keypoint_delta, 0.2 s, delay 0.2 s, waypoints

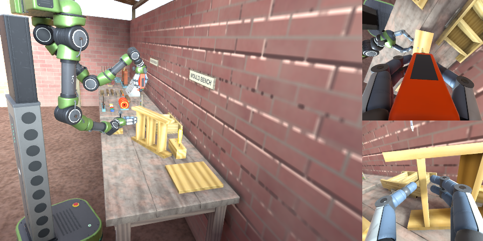R -305 547 1610, 70 -4 71, 71 0 -70, 27, tips 0 -21 144, 12 23 147, -12 23 146. L -268 310 1663, 0 100 1, 64 -1 77, 35, tips 0 26 144, 12 -27 146, -12 -26 146. Base. Camera 745, 3 31 95, 100 -8 0

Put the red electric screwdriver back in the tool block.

R477418449492502508506502494t500493500i500503500m500503500 L499499500491500488510500511t500468486i500527491m500527491 B500500500
